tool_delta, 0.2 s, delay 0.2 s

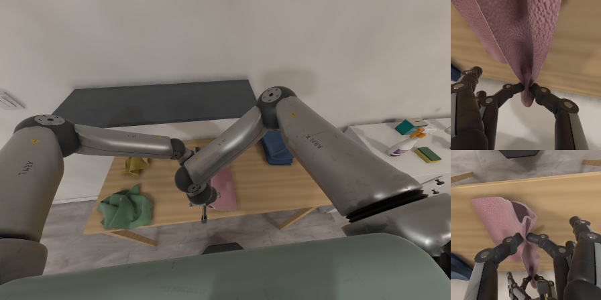R -75 662 245, 1 96 28, -99 4 -10, 3, tips 0 -12 143, 23 77 145, 0 8 144, -23 78 145. L -104 664 457, 14 80 58, -99 17 1, 5, tips 0 14 142, 23 -77 145, 0 -9 144, -23 -77 145. Base. Head -6 52. Camera 767, 0 79 61, 100 0 0

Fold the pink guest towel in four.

R506527521502501500497t500520489i500500500m500471482r500500500 L514529514506503499495t500479491i500500500m500531481r500499500 E500499
